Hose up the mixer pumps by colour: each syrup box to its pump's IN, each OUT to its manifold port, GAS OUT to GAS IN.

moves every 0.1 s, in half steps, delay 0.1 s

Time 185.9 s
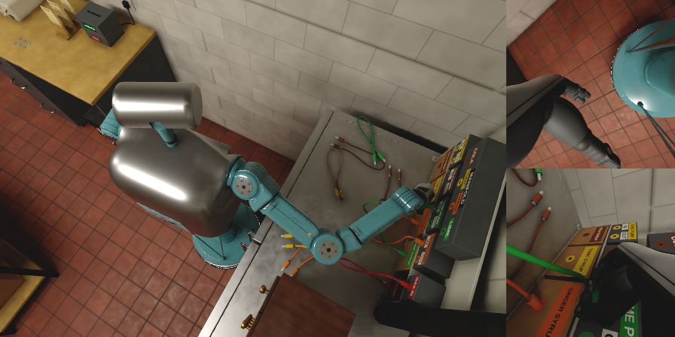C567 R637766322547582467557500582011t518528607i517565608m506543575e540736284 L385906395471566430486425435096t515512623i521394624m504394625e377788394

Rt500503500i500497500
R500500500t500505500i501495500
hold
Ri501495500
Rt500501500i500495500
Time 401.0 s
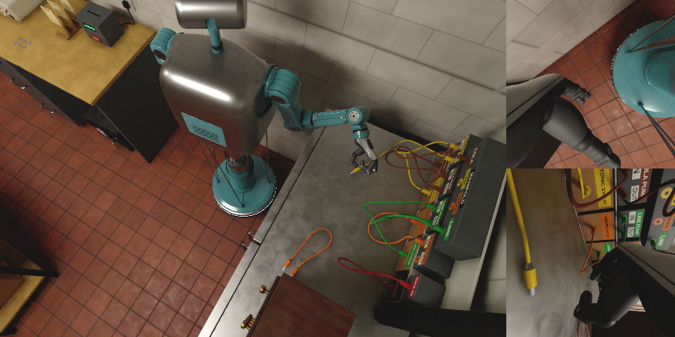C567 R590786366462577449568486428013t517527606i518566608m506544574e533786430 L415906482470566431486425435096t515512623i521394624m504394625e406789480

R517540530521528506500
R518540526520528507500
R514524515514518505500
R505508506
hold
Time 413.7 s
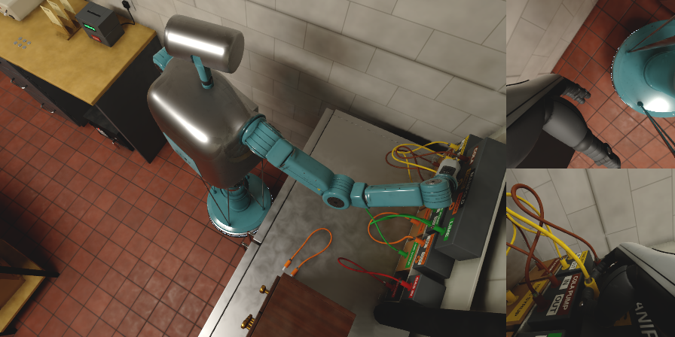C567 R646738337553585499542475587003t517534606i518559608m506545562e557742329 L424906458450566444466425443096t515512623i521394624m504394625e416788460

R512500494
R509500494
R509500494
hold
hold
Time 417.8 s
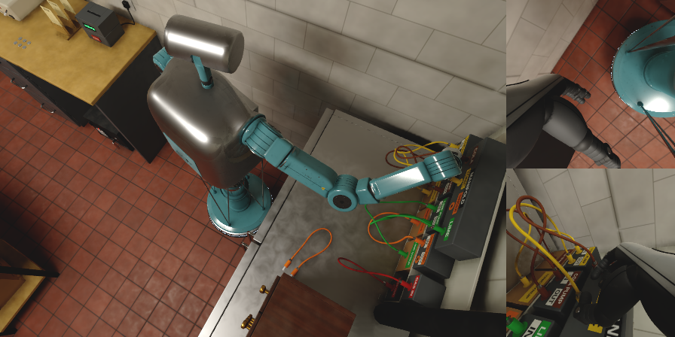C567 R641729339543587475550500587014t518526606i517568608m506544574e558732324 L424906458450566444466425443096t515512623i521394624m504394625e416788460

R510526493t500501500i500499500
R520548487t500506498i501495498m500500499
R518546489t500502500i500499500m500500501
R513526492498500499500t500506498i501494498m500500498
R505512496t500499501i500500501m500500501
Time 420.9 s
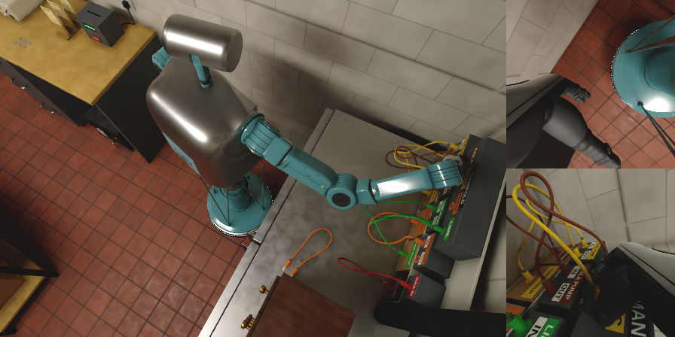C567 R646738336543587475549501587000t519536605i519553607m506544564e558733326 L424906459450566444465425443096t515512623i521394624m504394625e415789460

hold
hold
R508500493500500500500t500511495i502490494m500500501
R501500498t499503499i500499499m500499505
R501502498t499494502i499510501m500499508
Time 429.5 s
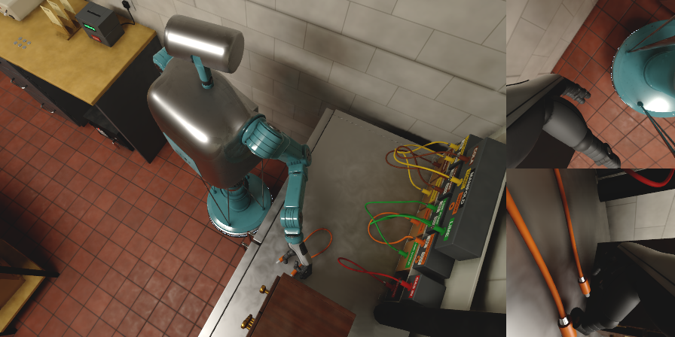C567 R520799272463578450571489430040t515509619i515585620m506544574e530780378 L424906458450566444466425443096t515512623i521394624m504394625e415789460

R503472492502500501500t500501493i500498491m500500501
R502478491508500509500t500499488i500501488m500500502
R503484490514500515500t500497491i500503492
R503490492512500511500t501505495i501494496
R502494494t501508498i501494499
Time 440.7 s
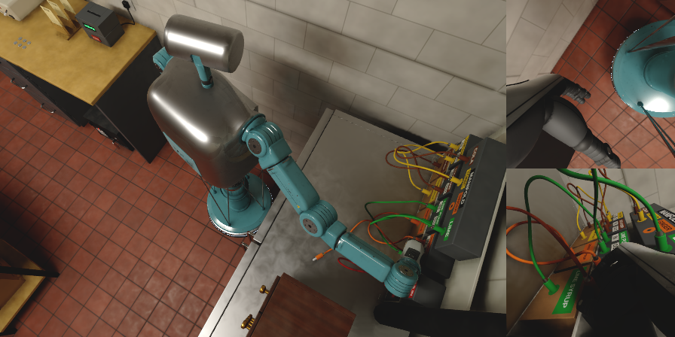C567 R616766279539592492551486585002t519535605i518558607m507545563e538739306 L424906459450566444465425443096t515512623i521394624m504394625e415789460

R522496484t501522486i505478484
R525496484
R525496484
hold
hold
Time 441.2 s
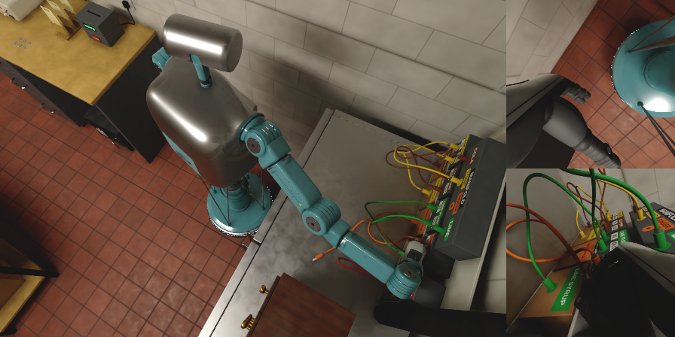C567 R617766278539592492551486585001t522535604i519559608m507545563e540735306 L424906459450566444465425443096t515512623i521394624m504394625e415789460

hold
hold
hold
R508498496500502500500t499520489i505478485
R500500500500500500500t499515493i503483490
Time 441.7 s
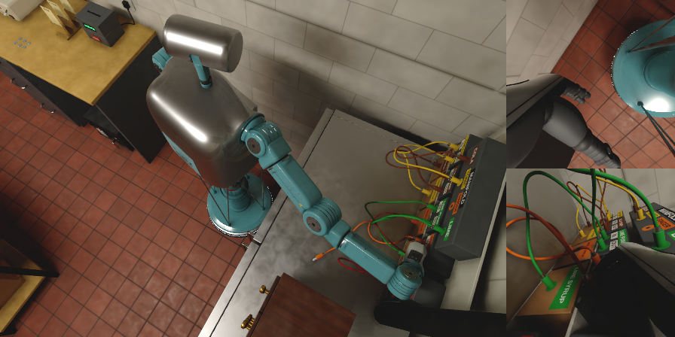C567 R618766277540591491550486585001t522536605i518559608m506545563e540736306 L424906459450566444465425443096t515512623i521394624m504394625e415789460

R499500502t500505498i501494497
R500500500t501500500i501500500
Rt501499500i501501500
Rt500498499i500501499
Rt500498500i499501499
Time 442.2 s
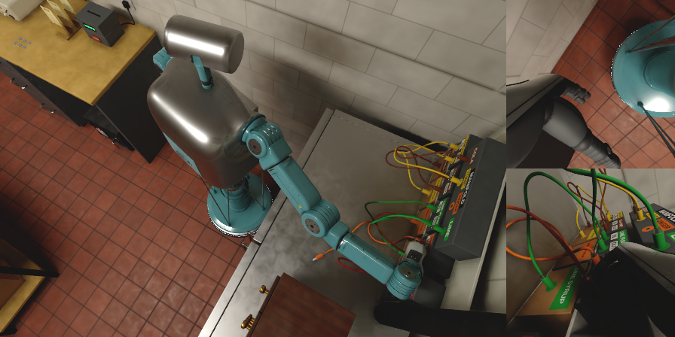C567 R617766277540591491550486585005t522533605i519561609m507545563e539737305 L424906458450566444466425443096t515512623i521394624m504394625e415789460

Rt499495500i499505499m500500502
Rt497495501m500500503
Rt496496501m500499509
Rt497499501i499500500m500499507
R499500502i500499500m500498509
R482502511500502500500t499501500i500499500m499500508
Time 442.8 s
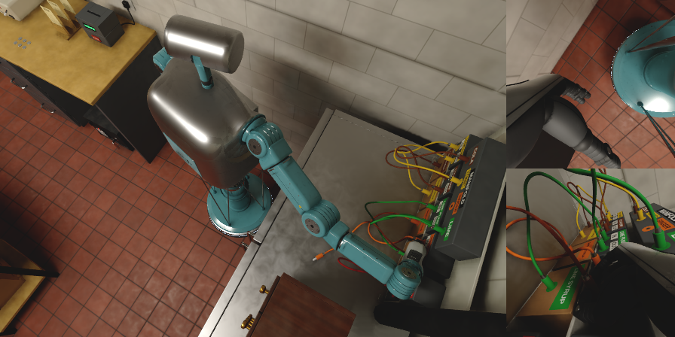C567 R617766278540591491550486585012t518528606i517566608m507543571e539737306 L424906458450566444466425443096t515512623i521394624m504394625e415789460

R467504520500504500500m499501508
R472504517m500501501
hold
hold
Rt500502500i500497500m500500498
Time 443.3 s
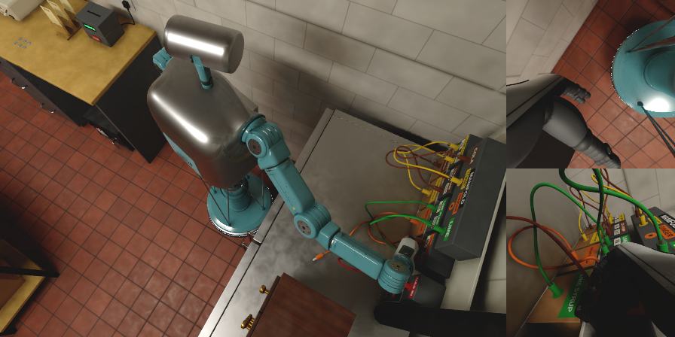C567 R613767281540591490552486584011t517529606i518565608m506543576e534746306 L424906458450566444466425443096t515512623i521394624m504394625e415789460

Rt500505500i500495500m500500498
Ri500495500
Ri501495500
Ri501495500
Rt500501500i501495500
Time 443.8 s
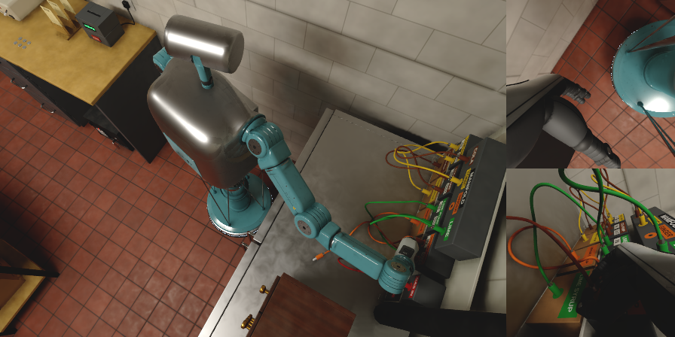C567 R613767281540591491552486585003t517534606i518559608m506543574e534746306 L424906458450566444466425443096t515512623i521394624m504394625e415789460

Rt500502501i500495500
Rt500503500i500500499
Rt500503500
R500500500t501501498i501496498
Rt501506496i502490496m500500497
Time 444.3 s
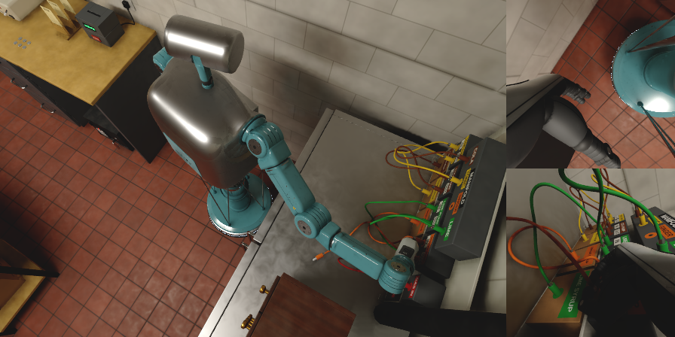C567 R613767280540591491552486585000t518536606i519556608m506543574e534746306 L424906458450566444466425443096t515512623i521394624m504394625e415789460

Rt502511493i503486492
Rt501513493i502486492m500500497
R501498498t501510495i501491495m500500497
R504496498t500505498i501494498m500500497
R509494494m500500497
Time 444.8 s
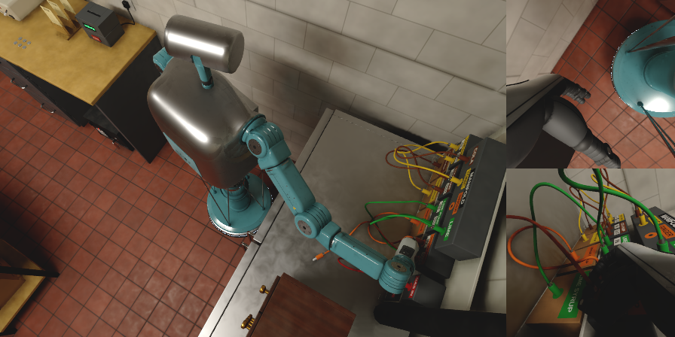C567 R613766280540591491552486585000t518536606i521553607m506543569e534745306 L424906458450566444466425443096t515512623i521394624m504394625e415789460

R515494494t500507497i499493497m500500497
R519494492t501509496i501491495m500500497
R523494490t500510495i502490494m500500497
Rt499512494i502489493m500500497
R521496489t499513494i502488493m500501498
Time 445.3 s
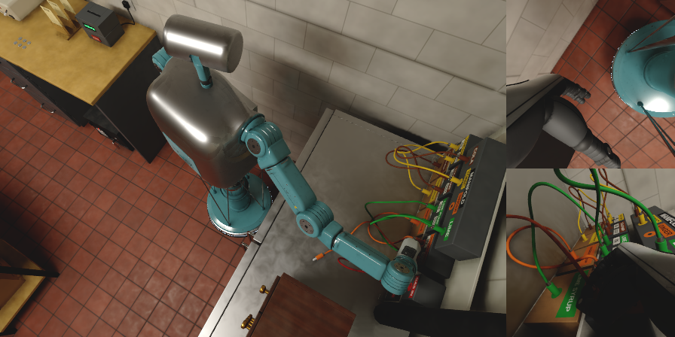C567 R614766280539592491551486585000t520535606i519553607m506544565e536743306 L424906459450566444465425443096t515512623i521394624m504394625e415789460

Rt500515493i503487492m500501498
R518498489m500501499
Rt499514493
hold
hold
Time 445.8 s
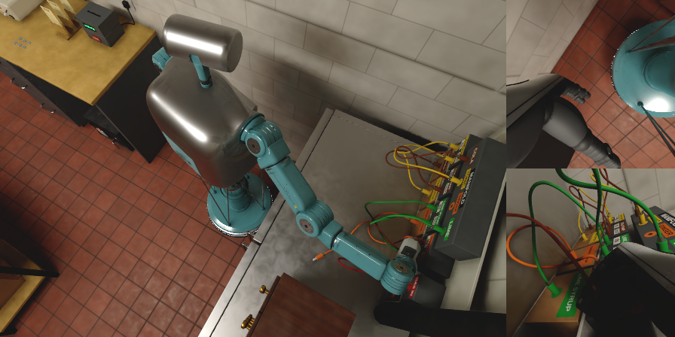C567 R614766280539591491551486585000t520536605i519553607m506545563e536743306 L424906459450566444465425443096t515512623i521394624m504394625e415789460

R512498494t499512494i502489494m500500501
R503500500500500500500t498504499i500499498m500498503
R500500500t498494500i499510500m500500506
R500498500t498491502i498514501m500499508
R496486502t498489503i498514501m500500504
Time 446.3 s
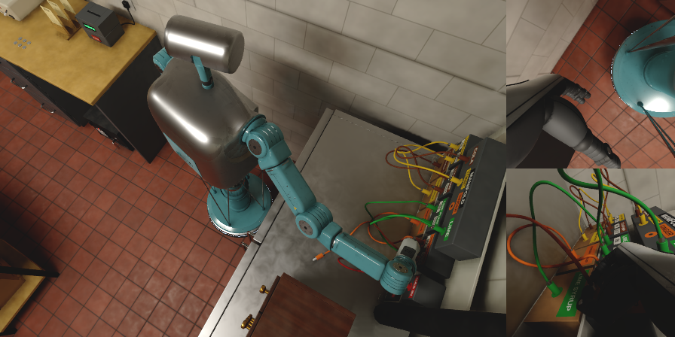C567 R614766280540591491551486585006t518531606i518561607m506544569e535744306 L424906458450566444466425443096t515512623i521394624m504394625e415789460

R486474505t499494501i499507501m500500506
R483462502i500502500m500500504
R484458501t500501499i500499500
R492470501
hold
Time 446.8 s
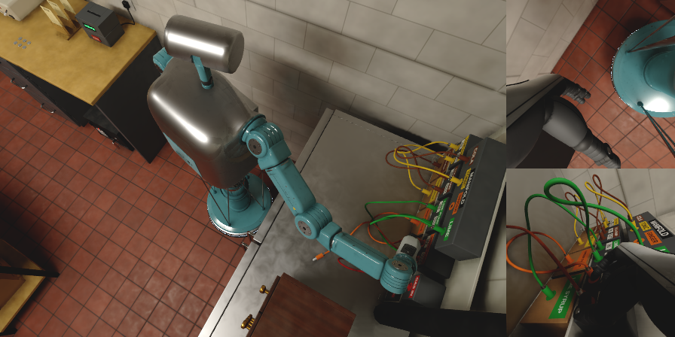C567 R611758281540591491551486585015t517526607i517568608m506543574e534744305 L424906458450566444466425443096t515512623i521394624m504394625e415789460

hold
hold
R485488494499508494500i500499499
R470476487497516488500t500504498i501496498m500500498
R466476485496524482500t499501499i500498499m500501500
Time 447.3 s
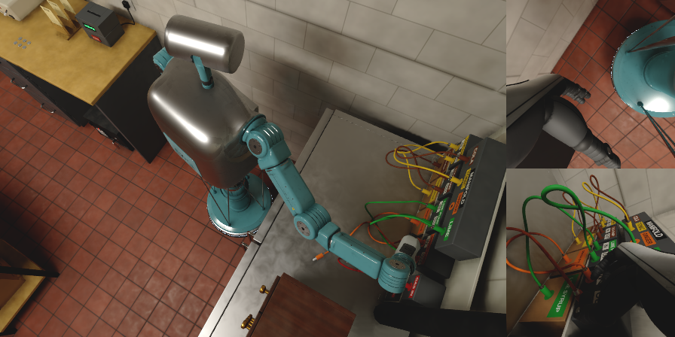C567 R608755279543590488555485582012t518527606i517566607m506543574e531747305 L424906458450566444466425443096t515512623i521394624m504394625e415789460

R471482485497530480500t500504499i501496499m500500498
R475486486497532480500t500499501i500501501m500500501
R478486486497532480500
R478488486497532480500
R478488486497532480500
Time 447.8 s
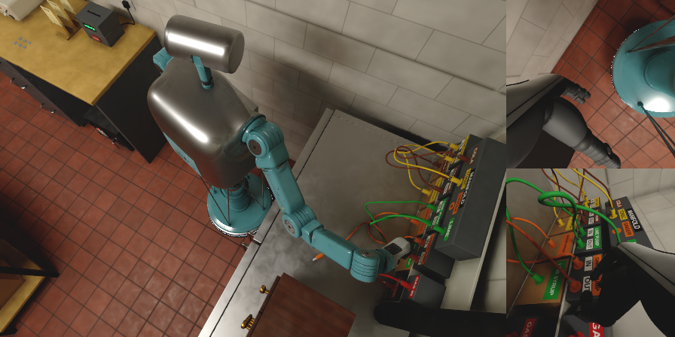C567 R601750275552580471573475564012t517528606i518566607m506543574e523761310 L424906458450566444466425443096t515512623i521394624m504394625e415789460

R479488484499532482500
R481490486500532480500
R479490484502532481500
R479490484502532481500
R480490483503532482500
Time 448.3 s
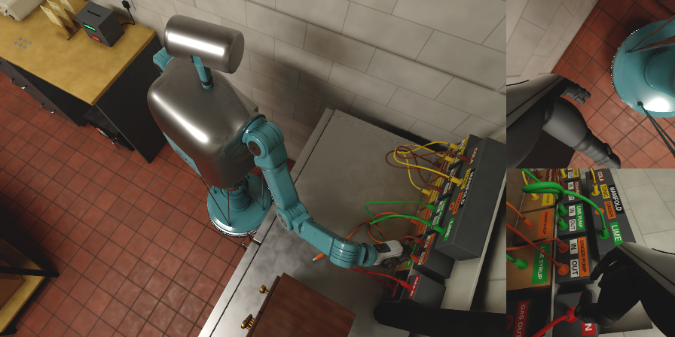C567 R596747270554571455583461540012t517528606i518566607m506543574e519770319 L424906458450566444466425443096t515512623i521394624m504394625e415789460

R480490483503532482500
R480490483503534482500
R479492484505534484500
R478492483506534485500
R478492483508534483500
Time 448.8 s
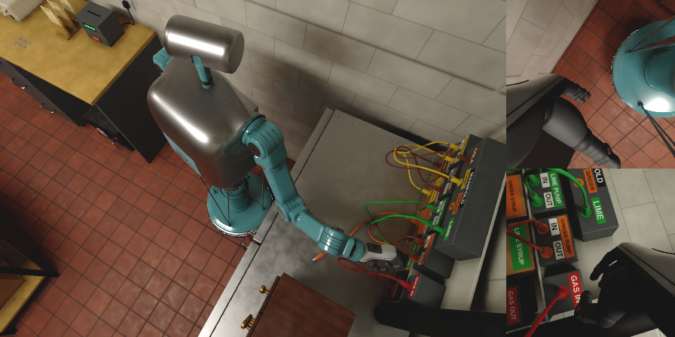C567 R590744265549565442584447512012t517528606i518566607m506543574e519776328 L424906458450566444466425443096t515512623i521394624m504394625e415789460

R478494483508532483500
R478496483509532484500
R475498483511534486500
R474498485512534487500
R472502487512534487500
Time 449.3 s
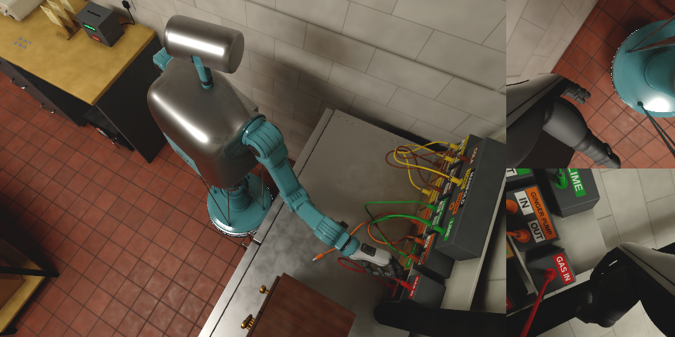C567 R583743261539564434574436481012t517528606i518566607m506543574e525779338 L424906458450566444466425443096t515512623i521394624m504394625e415789460

R470506490514532488500
R469512494516532489500e537496548
R471514498516532489500
R472518504516532492500
R472520507518532493500
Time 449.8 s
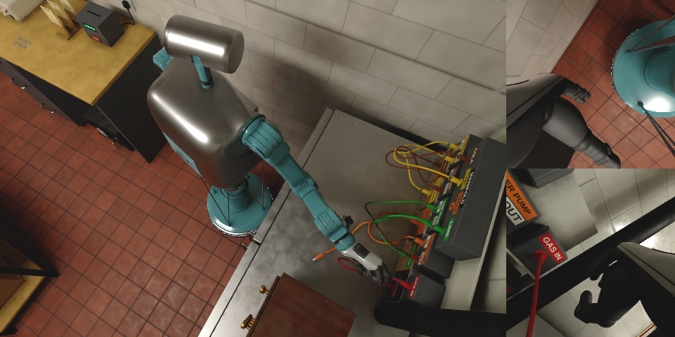C567 R574746259526570434558434452012t517528606i518566607m506543574e534778351 L424906458450566444466425443096t515512623i521394624m504394625e415789460

R474522508520532493500
R474524511520532493500
R475524513521532496500
R475526513521530498500
R474526515524530501500
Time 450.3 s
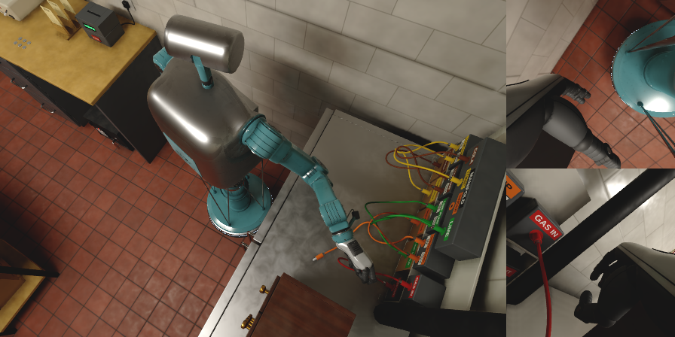C567 R567753263512581443536443427012t517528606i518566607m506543574e544773362 L424906458450566444466425443096t515512623i521394624m504394625e415789460

R475528516526530502500
R474528518525528504500
R473530519525526507500
R472530521526526509500
R469532521525524514500
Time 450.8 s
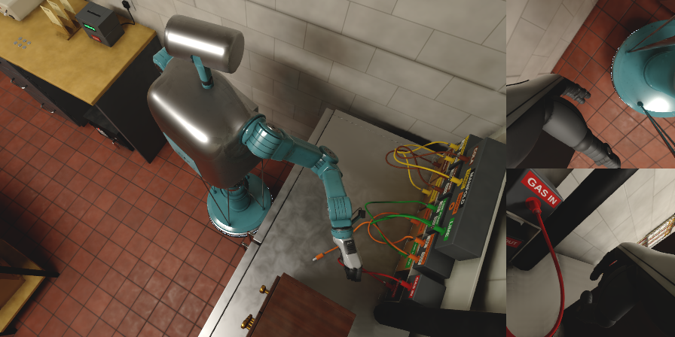C567 R559762269496592462517463409012t517528606i518566607m506543574e552765369 L424906458450566444466425443096t515512623i521394624m504394625e415789460

R464540528519512522500
R458548536512500527500
R457550537509490532500
R461548535506486535500
R469548531506484535500
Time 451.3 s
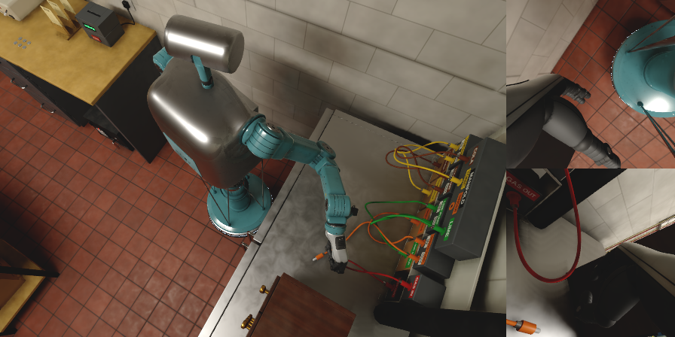C567 R548773278473592472524479405012t517528606i518566607m506543574e547769375 L424906458450566444466425443096t515512623i521394624m504394625e415789460

R475550529506484535500
R482552527506486535500
R491554526506486535500
R502556521506484535500
R510552517506486532500
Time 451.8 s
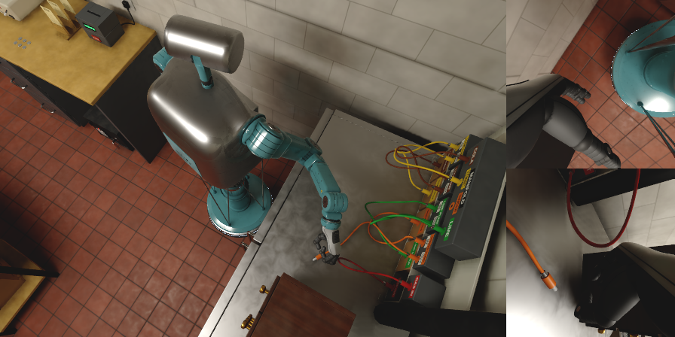C567 R543787285449581472542495409012t517528606i518566607m506543574e536775383 L424906458450566444466425443096t515512623i521394624m504394625e415789460

R507532510503492520500
hold
R500500500
hold
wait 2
R503518492
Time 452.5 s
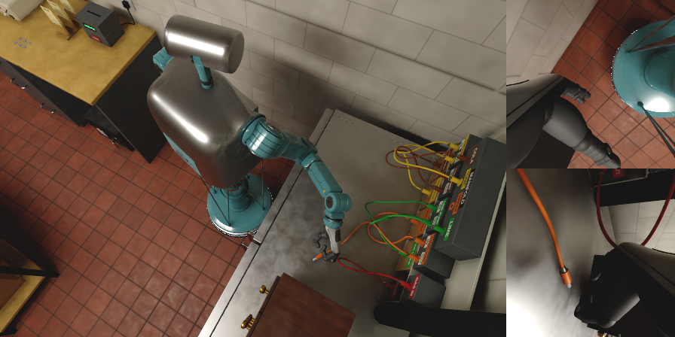C567 R544791286443577471545500411012t517528606i518566607m506543574e534776384 L424906458450566444466425443096t515512623i521394624m504394625e415789460

R507534488
R509542484
R508542486
R504538491
R502532497
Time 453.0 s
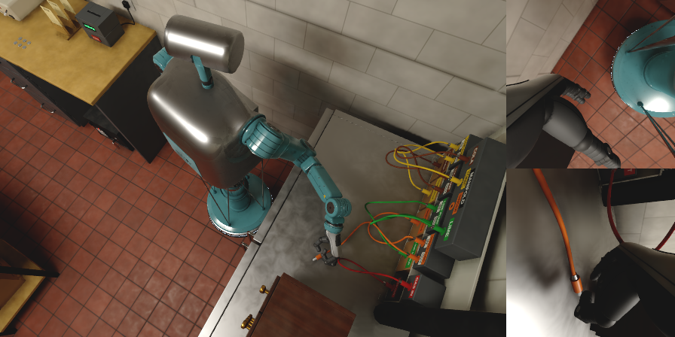C567 R545800283443577471545500411012t517528606i518566607m506543574e532778382 L424906458450566444466425443096t515512623i521394624m504394625e415789460

R500524500
R500516500
R500510500
R502508501
hold
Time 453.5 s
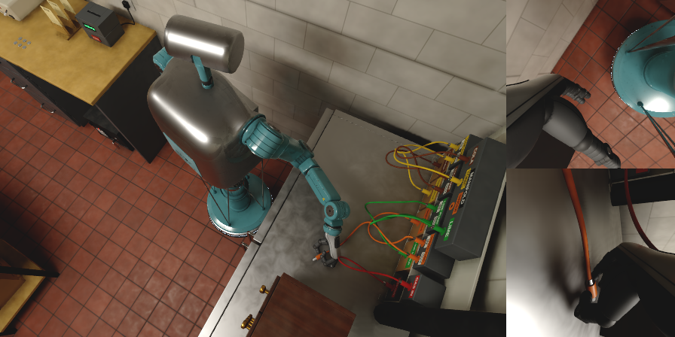C567 R545805283443577471545500411012t517528606i518566607m506543574e531779382 L424906458450566444466425443096t515512623i521394624m504394625e415789460

hold
hold
hold
R500500503
R501496506t501502501i500498501
Rt501505500i500495500
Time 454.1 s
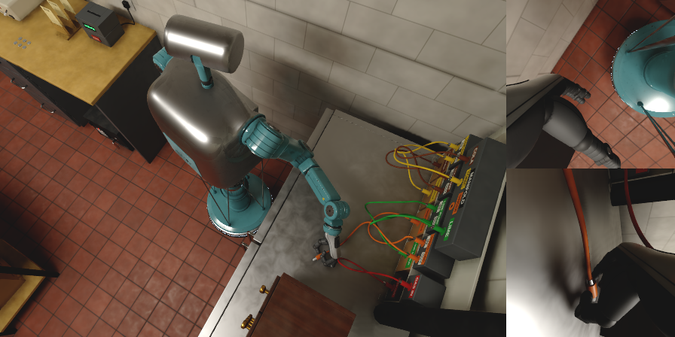C567 R545805283443577471545499411012t517528606i518566607m506543574e531779382 L424906458450566444466425443096t515512623i521394624m504394625e415789460

hold
Ri501495500
Ri501495500
Rt500498500i500499500
Rt500500499i500498498m500500499
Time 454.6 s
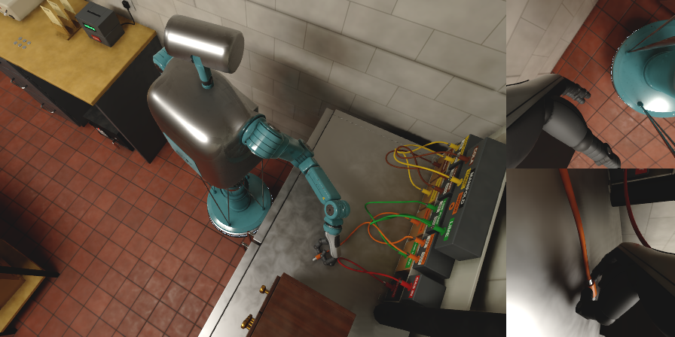C567 R545804284443577471545500411005t518532607i518560608m507543574e531779382 L424906458450566444466425443096t515512623i521394624m504394625e415789460

Rt500504497i500496497m500500497
R500498500t500507497i501494497
R499492502m500500497
R496484505t501507498i502492497m500500497
R494474508m500500497
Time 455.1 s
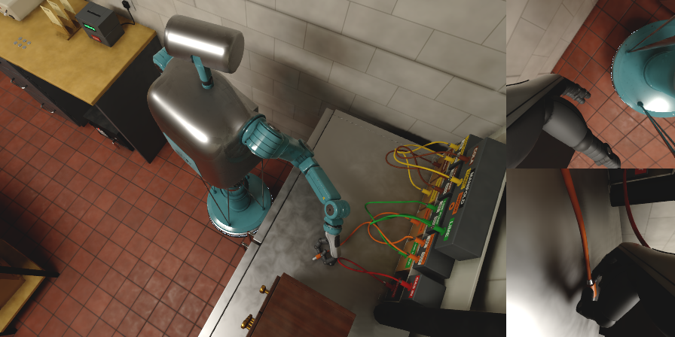C567 R545803284443577471545500411004t518533606i518560607m507543571e531778383 L424906458450566444466425443096t515512623i521394624m504394625e415789460

R492466511t501507497m500500497
R490460513m500500497
R490458513
R491472508i500492496m500500497
R496490502
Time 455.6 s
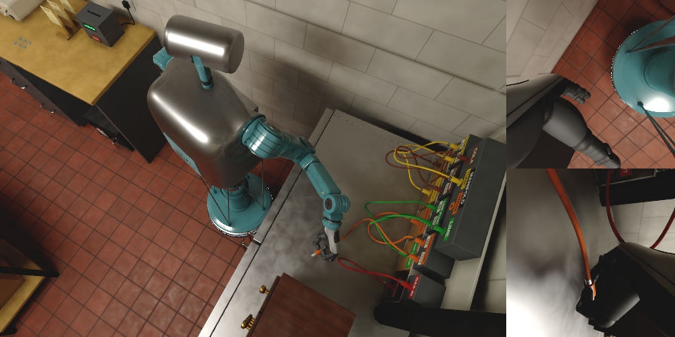C567 R543794287443577471545500411004t518533606i519559608m507544566e533777385 L424906458450566444466425443096t515512623i521394624m504394625e415789460

hold
Rm500501498
hold
hold
R496478492500508487500
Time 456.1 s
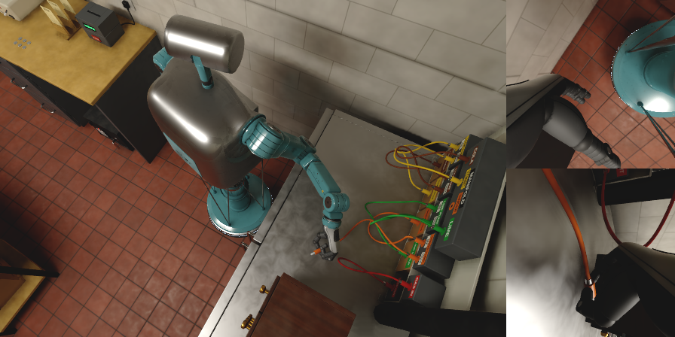C567 R543793287443577471545500411004t518533606i518559608m507544563e533777385 L424906458450566444466425443096t515512623i521394624m504394625e415789460

R493456482499518474500t501512494i503488493
R494446478499522469500t501515492i503485491
R498448476497522470500e541480469
R502446474496518469500t502516492i501484490e538480466
R506444472494512468500e537478465
